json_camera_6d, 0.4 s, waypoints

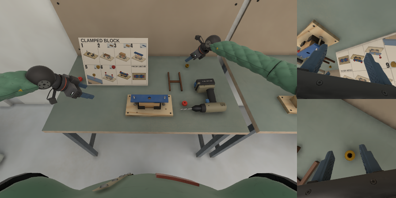R 296 -294 1001, -39 17 90, 70 -58 41, 51. L -306 -38 697, 44 20 88, -61 -65 46, 75. Base. Head 0 54. Camera 1512, 0 -58 -82
{"right": {"position": [0.296, -0.294, 1.001], "rotation": [-0.594, -0.797, -0.110, 0.702, -0.580, 0.412], "gripper": 0.051}, "left": {"position": [-0.306, -0.038, 0.697], "rotation": [-0.656, 0.737, 0.164, -0.613, -0.646, 0.455], "gripper": 0.075}, "base": [0.000, 0.000, 0.000], "head": [0.001, 0.948]}

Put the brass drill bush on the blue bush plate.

{"right": {"position": [0.296, -0.261, 1.050], "rotation": [-0.593, -0.797, -0.110, 0.703, -0.580, 0.412], "gripper": 0.051}, "left": {"position": [-0.306, -0.038, 0.697], "rotation": [-0.656, 0.737, 0.164, -0.613, -0.646, 0.456], "gripper": 0.075}, "base": [0.000, 0.000, 0.000], "head": [0.002, 0.947]}
